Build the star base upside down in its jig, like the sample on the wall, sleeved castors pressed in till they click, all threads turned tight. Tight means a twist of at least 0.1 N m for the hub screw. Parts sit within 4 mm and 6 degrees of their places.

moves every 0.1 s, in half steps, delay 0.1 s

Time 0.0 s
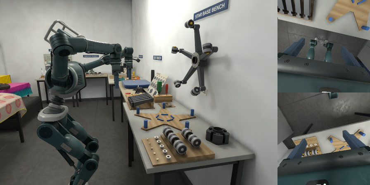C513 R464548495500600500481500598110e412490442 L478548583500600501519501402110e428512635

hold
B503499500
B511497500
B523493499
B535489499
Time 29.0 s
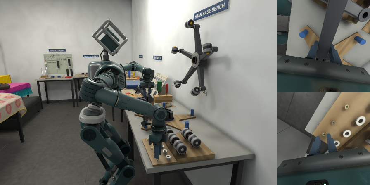C513 R521618422501600500548499588020e452534409 L517590589499600500588501547033e488530657

L537512403500420500500e568494414
L533522416500430500500
L521532449498456500500
L508538479
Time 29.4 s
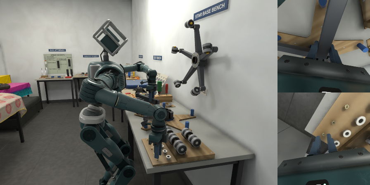C513 R521618422501600501548499588020e452535409 L525593568500600500548500588033e503530639

L500526498
L500508502500500500500
hold
hold
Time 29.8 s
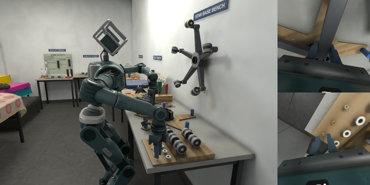C513 R521618422501600501548499588020e452535409 L526598566500600500541500591033e505533637

hold
L504504501
L506508499500500498500
L505510497
L502508498
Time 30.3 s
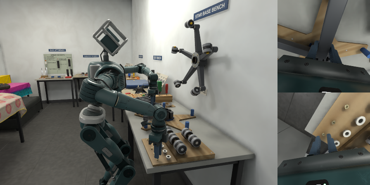C513 R521618422501600501548499588020e452535409 L527599566501600500541500591033e505533637

L500510500
L500512500
hold
L500502500502500500500
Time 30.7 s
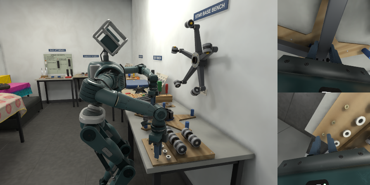C513 R521618422501600501548499588020e452535409 L527602565501600499542500591033e505535636

L500500502
hold
L500502502500500500500
L500512500
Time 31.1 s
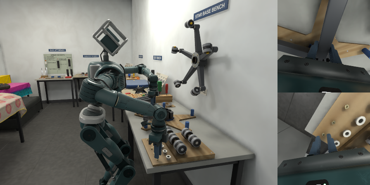C513 R521618422501600501548499588020e452535409 L527602565501600500542500591033e505535636

L500524500
L500534500
L500540502
L500536502
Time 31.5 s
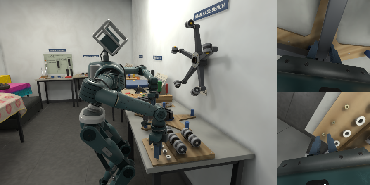C513 R521618422501600501548499588020e452535409 L527608565501600500542500591033e505537636

L500528502
L498516502
L498508502502498500511
hold
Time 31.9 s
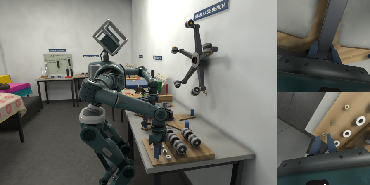C513 R521618422501600501548499588020e452535409 L527612565501600500542499591034e505540635

L500500498498500500500
hold
L502496500
L500480500
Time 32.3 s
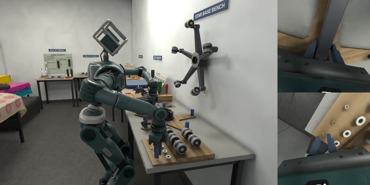C513 R521618422501600501548499588020e452535409 L527613565501600500542500591044e505541635

L500458502500502500500
L496434511500510500497
L489422529500524500500
L478442555500550500500
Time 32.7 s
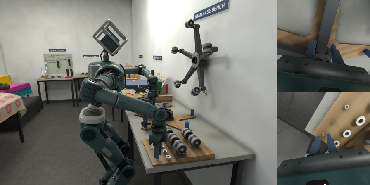C513 R521618422501600501548499588020e452535409 L526600568501600500549500587041e503534639

L468470578502574500500e449476572
L464490591502584500500e438486576
L461494593502584500500
L461496593502584500500
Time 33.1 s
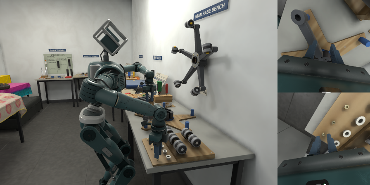C513 R521618422501600501548499588020e452535409 L519596583501600499584500553041e495531651

L464498591502584500500
L464496591502586500500
L464496591502586500500
L464496591502586500500
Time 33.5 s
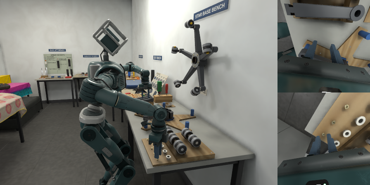C513 R521618422501600501548499588020e452535409 L511595602501600499600499495041e476532666

L464496591502586500500
L462494591502584500500
L462494591502584502500
L462496591502586502500
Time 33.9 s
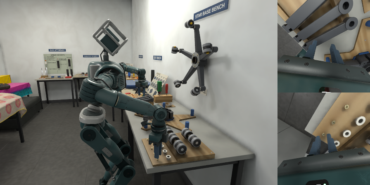C513 R521618422501600501548499588020e452535409 L502594624500600499573499432041e448534676

L462498589502584500500
L458510580502576500500
L454524565502564500500
L459534535502540500500
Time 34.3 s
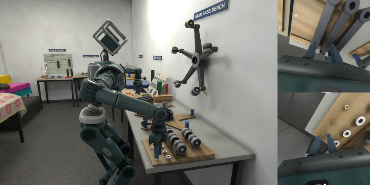C513 R521618422501600501548499588020e452535409 L495595639500600499532499405041e432536677

L472532509
L486520498
hold
hold
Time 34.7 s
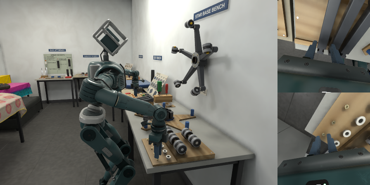C513 R521618422501600501548499588020e452535409 L490601641500600500521500402041e423537676

L500500500
L502502500
L504516503500502500500
L506532503
L506540501
L504540501
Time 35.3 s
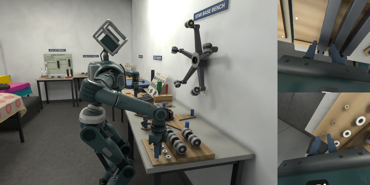C513 R521618422501600501548499588020e452535409 L490604642500600500520500402041e425538676

L500536500
L500530500500502500460
L500518500
L500506500
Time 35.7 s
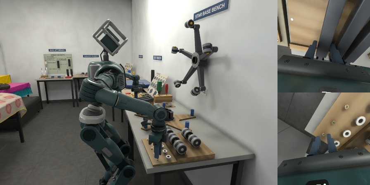C513 R521618422501600501548499588020e452535409 L491612642500600500519500402040e427538676

hold
hold
L500490500
L500474500
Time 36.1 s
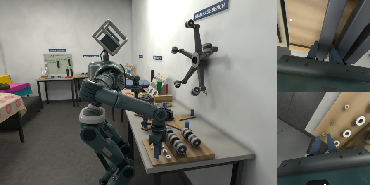C513 R521618422501600501548499588020e452535409 L491612642500600500519500402033e427538676

L504446501
L508420499
L518406489
L533408475500498500500
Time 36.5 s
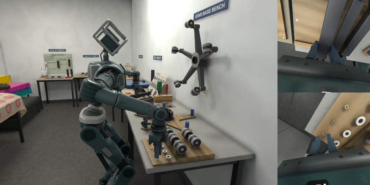C513 R521618422501600501548499588020e452535409 L492600642500600500519500402033e425537676

Re500500502 L560438446e590480506
L585474420e633470497
Re502502500 L598496404
L598502404
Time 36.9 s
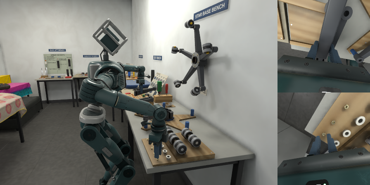C513 R521618422500600501548499588020e452535409 L508589627499600501520501402033e452532675

L597504401498500498500
L597504401
L598502404
L598504404
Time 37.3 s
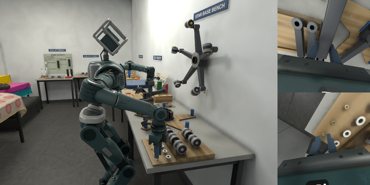C513 R521618422501600500548499588020e452535409 L526589609499600501520501402033e474529667

L596504403e601498412
L596504403e592498403
L598502404498500498500e581504398
L598504406e575508387
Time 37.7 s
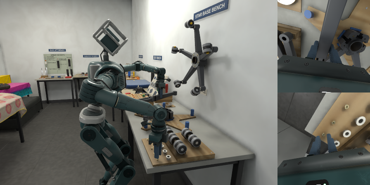C513 R521618422501600500547499588020e452535409 L546590589499600501520501402033e497529648

L598504406
L596506407498500498500
L588512416
L578522426
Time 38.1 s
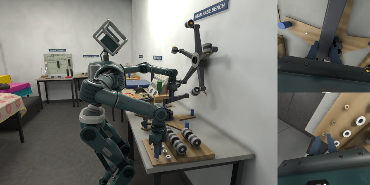C513 R521618422501600501548499588020e452535409 L567591569499600500520500402033e511531622

L549536454500500500500
L521544483
L508534503
L503514505
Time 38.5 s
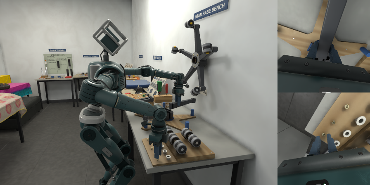C513 R521618422501600501548499588020e452535409 L575598560499600500520500402033e514537602

hold
hold
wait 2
L496498497500500498500
L493500493501502496500
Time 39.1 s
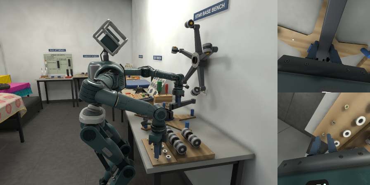C513 R521618422501600501548499588020e452535409 L576599560499600500520500402033e514538603

L495502493
L498504498
L500510500
L500512500
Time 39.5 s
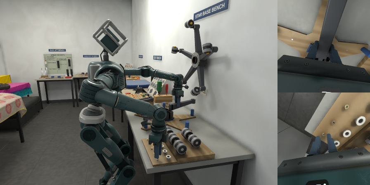C513 R521618422501600501548499588020e452535409 L575599559501600500519500402033e514537604

L500508500
hold
hold
hold
L500512500
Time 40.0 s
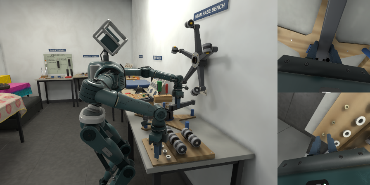C513 R521618422501600501548499588020e452535409 L575601559501600500519500402033e514538604

L500526500
L500536500
L500540500
L500536500
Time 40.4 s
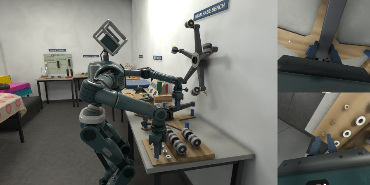C513 R521618422501600501548499588020e452535409 L575606560501600500519500402033e514541603

L500528500
L500514500
L500506500500500500511
hold
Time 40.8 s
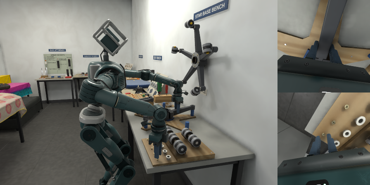C513 R521618422501600501548499588020e452535409 L575612559501600500519500402033e514544602

hold
hold
L500496500
L500480500
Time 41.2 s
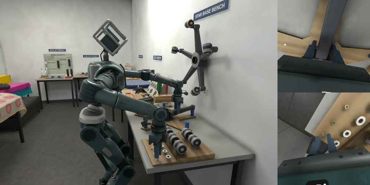C513 R521618422501600501548499588020e452535409 L575612559501600500519500402044e514544602

L498458502
L488434512500500500497
L473424526
L449446550
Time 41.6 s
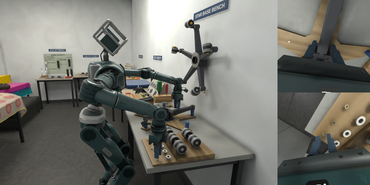C513 R521618422501600501548499588020e452535409 L574604560501600500519500402041e514540605

L427476568
L412492582
L408494585
L408496585e442484608
